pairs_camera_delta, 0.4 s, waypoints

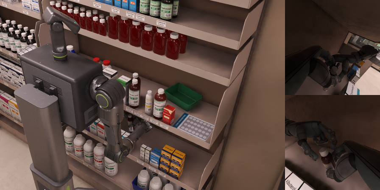R -74 202 2025, -64 44 63, 40 -51 76, 34, tips 18 27 148, 29 79 150, 7 79 148, -12 51 67, -26 50 60. L -86 138 1994, 36 88 -32, -93 29 -24, 45, tips 18 -24 148, 28 -86 149, 8 -87 149, -12 -48 74, -25 -45 69. Camera 2189, 4 -81 -59

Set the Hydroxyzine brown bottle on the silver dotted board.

R: position x=+2 y=+0 z=-4 rotation rx=+0.4 ry=+0.6 rz=+0.8 grip=-14 thumb thumb_x=+3 thumb_y=+21 thumb_z=-5 index index_x=-2 index_y=-13 index_z=-3 middle middle_x=+0 middle_y=-8 middle_z=-3 ring ring_x=+0 ring_y=+0 ring_z=+0 little little_x=+1 little_y=-1 little_z=+0 | L: position x=-29 y=-26 z=+23 rotation rx=-0.3 ry=-6.9 rz=-10.9 grip=-1 thumb thumb_x=+0 thumb_y=+0 thumb_z=+0 index index_x=+0 index_y=+0 index_z=+0 middle middle_x=+0 middle_y=+0 middle_z=+1 ring ring_x=+0 ring_y=+0 ring_z=+3 little little_x=+0 little_y=-1 little_z=+2
